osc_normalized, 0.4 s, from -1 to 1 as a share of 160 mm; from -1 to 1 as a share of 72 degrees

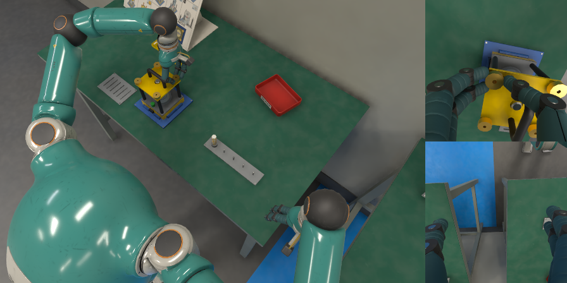R 322 -427 203, 1 1 -100, 0 100 1, 126, tips 0 -75 146, 12 74 147, -12 74 147. L 509 163 153, 0 0 -100, -99 -13 0, 17, tips 0 17 145, 12 -18 146, -12 -16 146. Base. Camera 97 -376 968, 33 31 -89, 65 -76 -2

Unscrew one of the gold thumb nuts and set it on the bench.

[0.000, 0.000, 0.000, 0.000, 0.000, 0.000, -1.00, 0.000, 0.000, 0.000, 0.000, 0.000, 0.000, 0.000, 0.000, 0.000, 0.004, -0.006, 0.002, 0.000, 0.001, 0.445, 1.00, 0.000, -0.063, -0.030, 0.000, 0.056, -0.025, 0.000, 0.054, -0.027, 0.000, 0.000, 0.000]
